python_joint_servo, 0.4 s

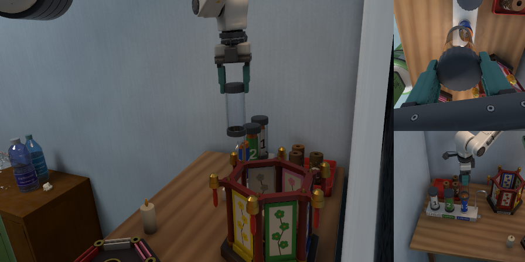R joints -16 109 -110 118 98 -64 -143, 558 427 326, 0 0 -100, 100 2 0, 56. Torso joints 584. Base. Camera 701 -395 490, -29 90 -32, 96 28 -9
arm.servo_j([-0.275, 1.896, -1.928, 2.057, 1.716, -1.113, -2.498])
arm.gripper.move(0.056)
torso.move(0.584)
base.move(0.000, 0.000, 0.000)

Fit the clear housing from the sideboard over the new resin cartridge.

arm.servo_j([-0.256, 1.878, -1.947, 2.036, 1.697, -1.108, -2.533])
arm.gripper.move(0.046)
